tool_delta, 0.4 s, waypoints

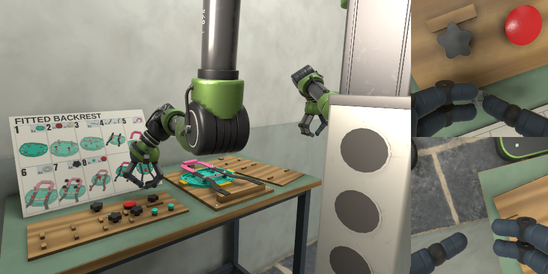R 428 196 1022, 0 100 0, -90 0 -44, 23, tips 0 -20 129, 12 20 131, -12 20 131. L -196 319 790, -6 100 -1, -98 -7 -18, 4, tips 0 12 129, 12 -10 130, -12 -9 130. Base. Camera 355, 0 19 98, 100 0 0

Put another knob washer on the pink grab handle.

R500500500500500500499t500500500i500499500m500499500 L436411457501499515496t500495497i500504498m500503498 B500500500
